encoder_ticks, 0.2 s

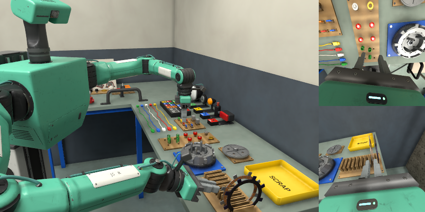R joints 81 47 -102 106 7 -29 82, 711 -125 119, 79 48 -38, 52 -86 0, 12. L joints 91 63 -91 110 91 -90 63, 542 340 145, 0 0 -100, 27 -96 0, 40. Torso joints 640. Base. Camera 714 -750 585, -25 91 -33, 97 26 0
2973,2578,891,3252,2124,1714,2985,12,3084,2762,1018,3296,3078,1021,2761,40,640,0,0,2048

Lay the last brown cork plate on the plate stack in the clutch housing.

2964,2557,897,3221,2122,1724,2984,12,3084,2761,1018,3295,3078,1022,2761,40,640,0,0,2048
